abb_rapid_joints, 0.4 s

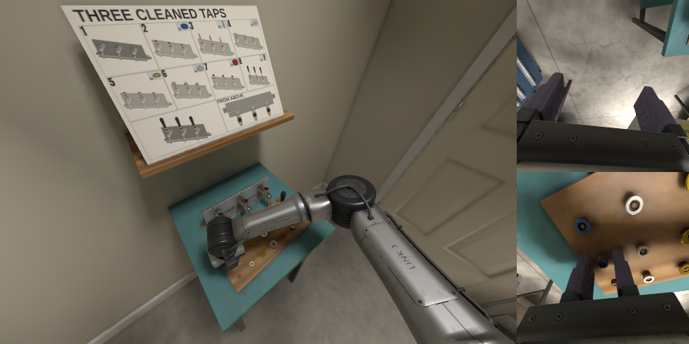R joints 84 17 -103 101 -99 77 -105, 460 -4 831, 0 0 -100, 18 -98 0, 28. L joints -6 122 28 121 127 -89 40, 356 353 1175, 0 0 -100, 0 -100 0, 94. Torso joints 351. Base. Head -19 44. Camera 238 -27 1424, 68 -23 -69, -32 -95 0
T_ROB_R: MoveAbsJ [83.9,17.2,-102.9,101.1,-99.0,76.9,-104.8], vmax, fine, tool0;
T_ROB_R: g_MoveTo 28.1;
T_ROB_L: MoveAbsJ [-6.5,122.0,27.7,120.7,127.0,-88.9,40.2], vmax, fine, tool0;
T_ROB_L: g_MoveTo 94.0;
Set_torso [350.8];
Set_base [0.0,0.0,0.0];
Set_head [-18.8,43.9];

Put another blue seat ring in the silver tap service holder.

T_ROB_R: g_MoveTo 20.2;
Set_base [0.0,0.1,0.0];
